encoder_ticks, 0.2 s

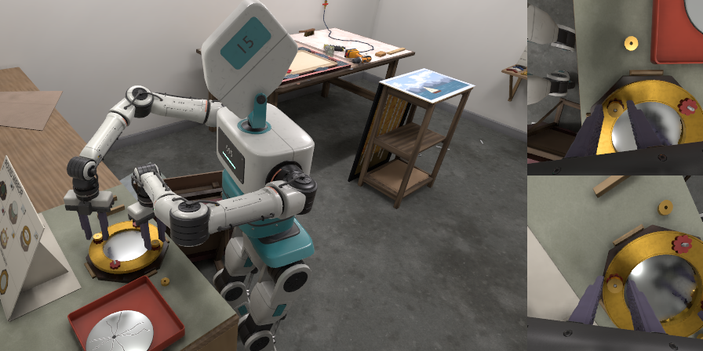R joints 105 16 -122 71 -66 70 162, 554 -113 81, 0 0 -100, -90 43 0, 42. L joints 96 10 -100 98 94 -80 -161, 393 -16 82, 1 0 -100, 93 38 1, 42. Torso joints 381. Base. Camera 533 903 969, -41 -72 -56, -89 45 7
3246,2226,661,2857,1299,2842,3896,42,3136,2166,905,3168,3116,1137,221,42,381,0,0,2048

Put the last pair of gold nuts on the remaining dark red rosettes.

3260,2236,669,2870,1300,2854,3865,42,3156,2173,908,3175,3136,1133,258,42,381,0,0,2048
